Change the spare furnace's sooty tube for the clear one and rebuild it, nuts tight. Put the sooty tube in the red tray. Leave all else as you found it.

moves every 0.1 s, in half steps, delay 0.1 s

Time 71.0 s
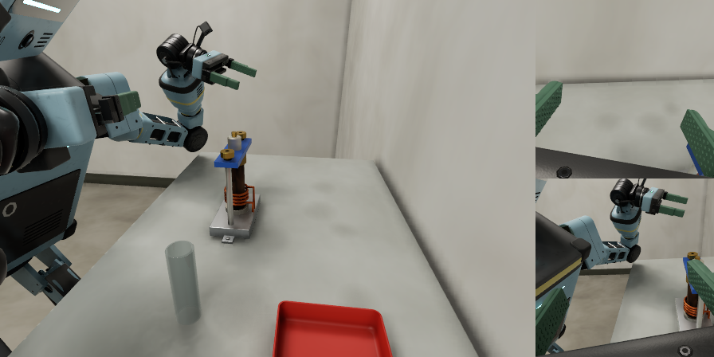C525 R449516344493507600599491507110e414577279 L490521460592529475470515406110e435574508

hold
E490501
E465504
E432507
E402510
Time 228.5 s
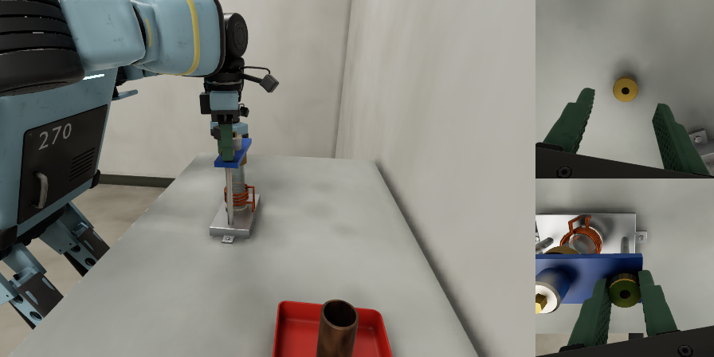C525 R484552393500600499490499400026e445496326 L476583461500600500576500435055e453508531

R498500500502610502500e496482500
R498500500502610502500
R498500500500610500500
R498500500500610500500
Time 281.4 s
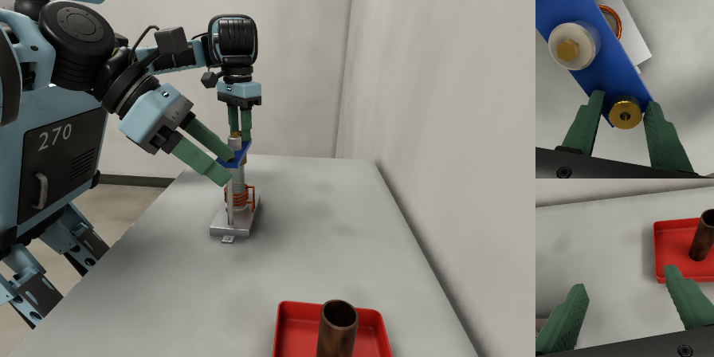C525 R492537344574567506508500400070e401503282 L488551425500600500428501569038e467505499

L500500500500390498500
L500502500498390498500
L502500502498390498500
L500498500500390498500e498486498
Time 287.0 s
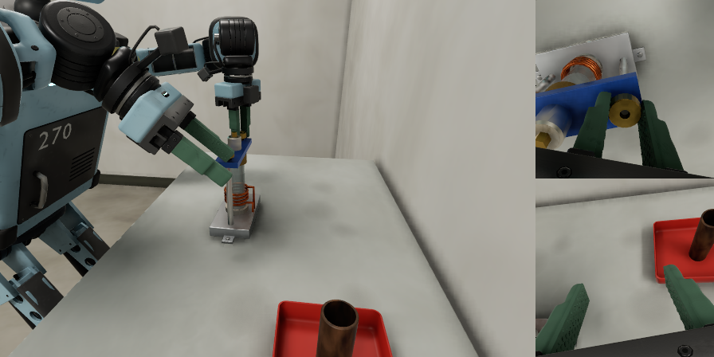C525 R492537344574567506508500400070e401503282 L488551426500600500553500585026e467508498

L498500498500534500500
L498500498
hold
hold
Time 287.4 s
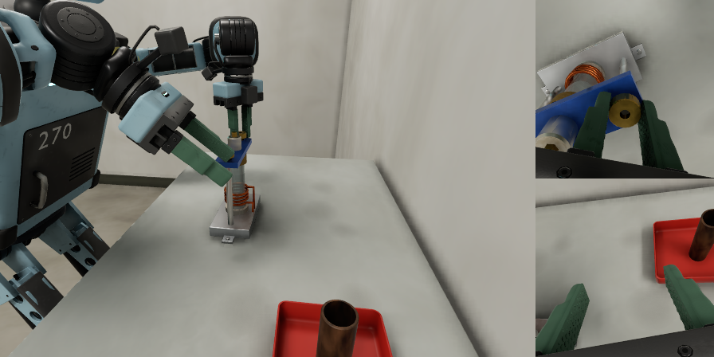C525 R492537344574567506508500400070e401503282 L488551426500600499568500573027e467508499

L498500498502502500523
hold
L500500498500502500500
hold
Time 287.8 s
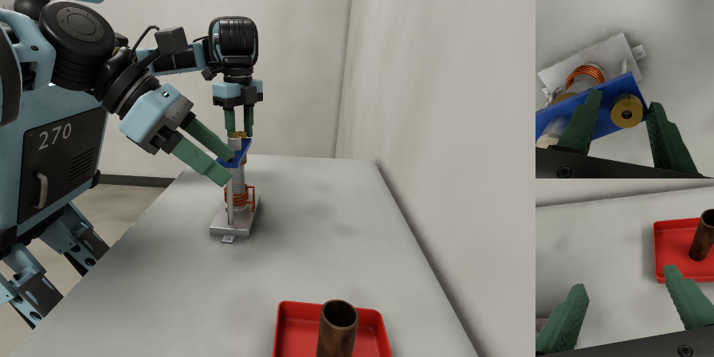C525 R492537344574567506508500400070e401503282 L488551425500600500568500573049e467507498

hold
L500500500
L500492500
L500476500
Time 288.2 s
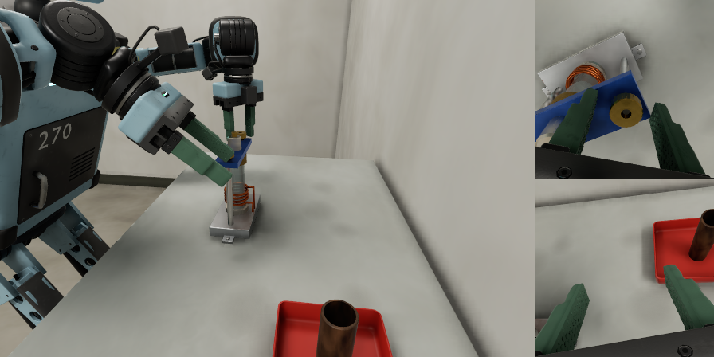C525 R492537344574567506508500400070e401503282 L488551425500600500569500573050e467508498

L500460504500490498520
L503454510497476494500
L508462519493456491500
L511480527489436489500
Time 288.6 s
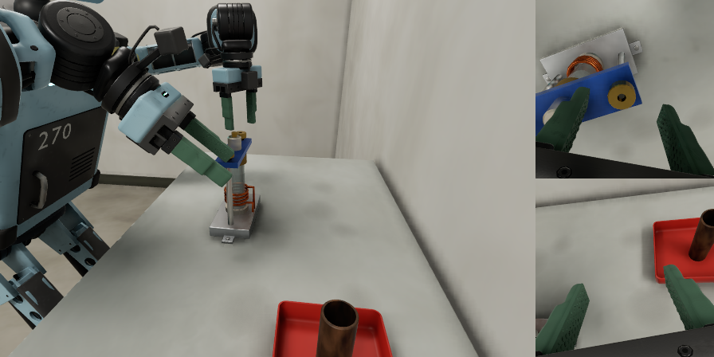C525 R492537344574567506508500400070e401503282 L489543427503600498559500581069e466504499

L514494533485424488500
L514498535485422488500
L514498535481422488500
L514498535479422488500e480498555
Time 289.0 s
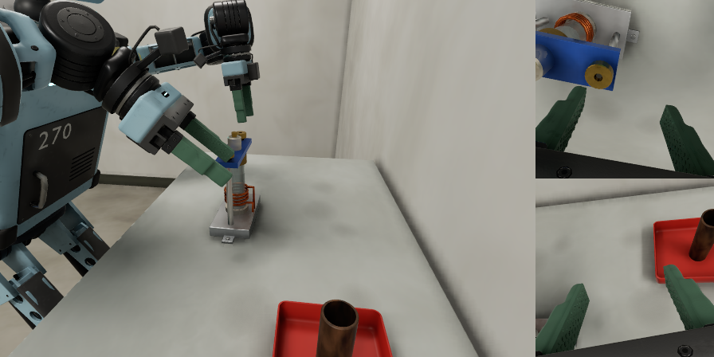C525 R492537344574567506508500400070e401503282 L492541434514599492507507600070e464503509

L514498535477422491500
L514496535475422493500
L514498535471422493500
L514498535469424493500
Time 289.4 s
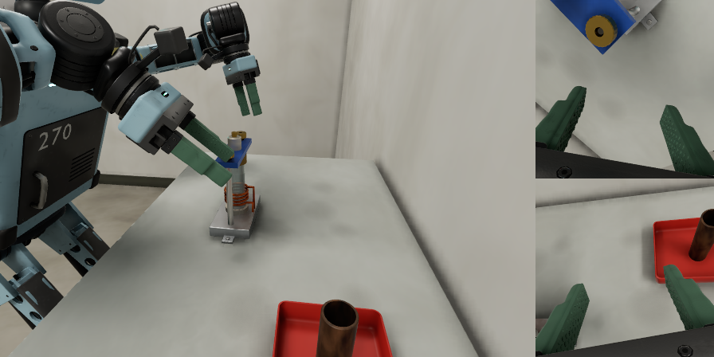C525 R492537344574567506508500400070e401503282 L495540442527595487451525584070e459503519

L514496535467426494500
L514496535465426494500
L514498535463426496500
L514498535461428496500e474510537
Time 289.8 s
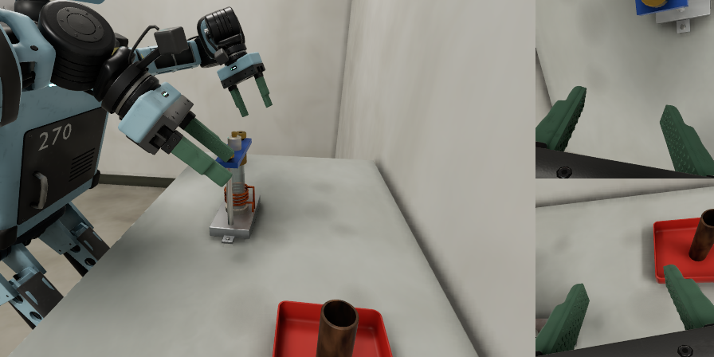C525 R492537344574567506508500400070e401503282 L498540450540590483418544536070e454507529

L514496535459430497500
L514496535457432497500
L514498535455432497500
L514496535453432497500
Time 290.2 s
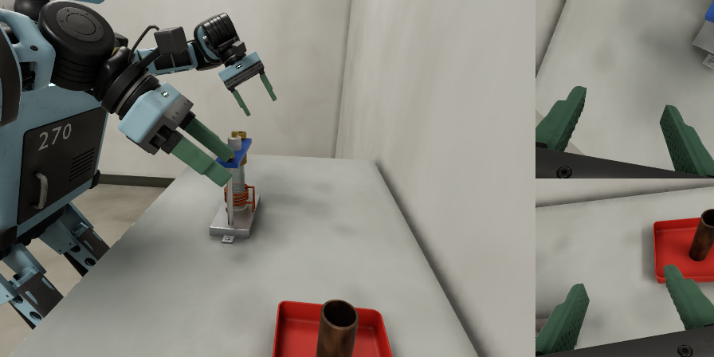C525 R492537344574567506508500400070e401503282 L501539457552583480415547476070e448510538

L514496535450434500500
L512496535448438500500
L512496535448440500500e465514532
L514496535448442500500e467508528
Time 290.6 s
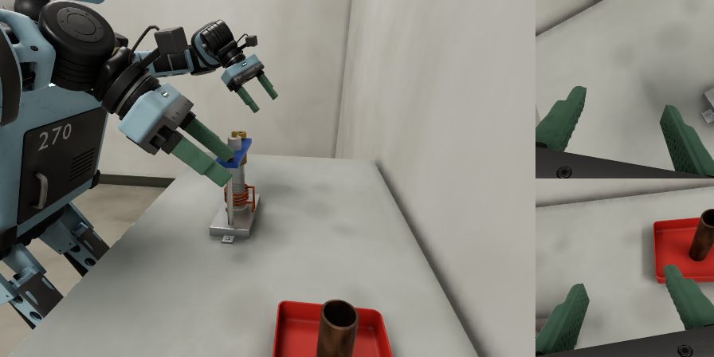C525 R492537344574567506508500400070e401503282 L504538465563575478441528424070e442515545

L511496529454452499500e472512521
L506498519466466500500e480512516
L505498511480480498500
L503500506492492499500
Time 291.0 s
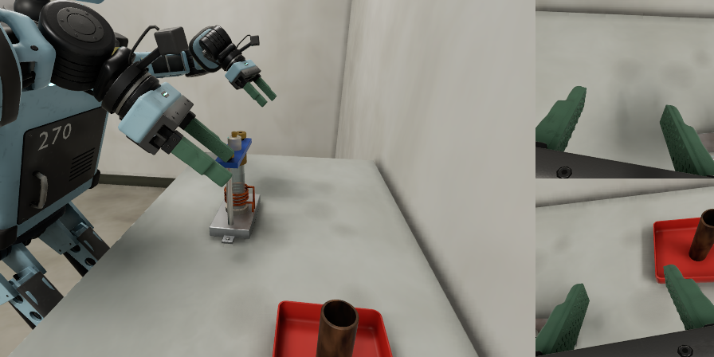C525 R492537344574567506508500400070e401503282 L506537471571567478469502405070e436517550

hold
hold
hold
hold
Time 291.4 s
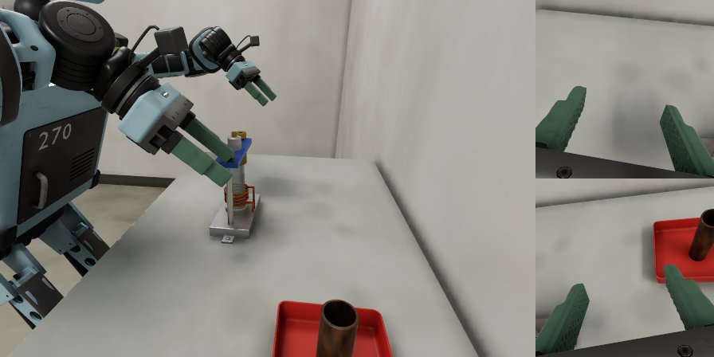C525 R492537344574567506508500400070e401503282 L506537471571567478471500404070e435518551

hold
hold
hold
hold
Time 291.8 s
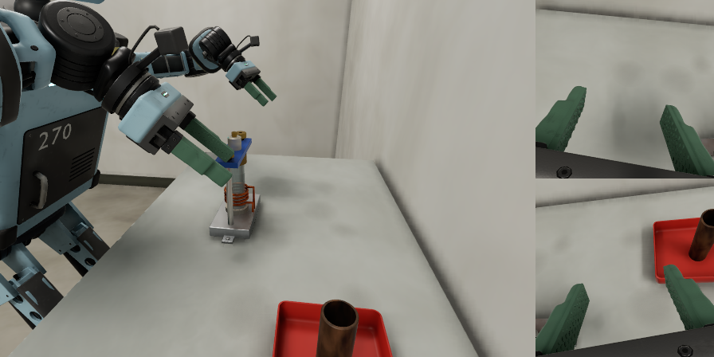C525 R492537344574567506508500400070e401503282 L506537471571567478470500404070e435518551

done
